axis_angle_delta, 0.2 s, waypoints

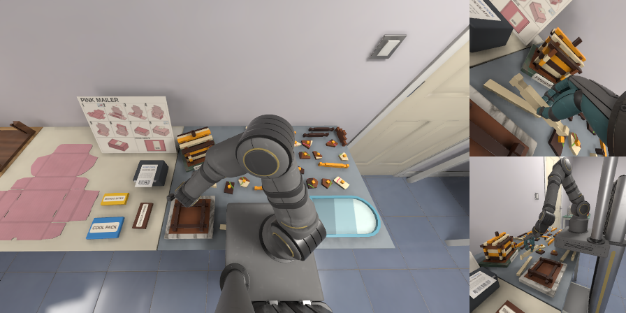R 271 317 95, 1 1 -100, 100 2 1, 10, tips 13 29 105, 18 51 105, 3 50 106. Base. Head 0 58. Camera 8 160 745, 53 0 -85, 0 -100 0

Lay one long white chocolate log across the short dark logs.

position: -5.6 2.8 1.0; rotation: -0.32 0.95 0.00 0.2; gripper: 0.0; thumb: 0.1 1.0 -0.3; index: 0.0 -0.5 -0.2; middle: 0.0 -0.4 -0.1
base: 0.0 0.0 0.0
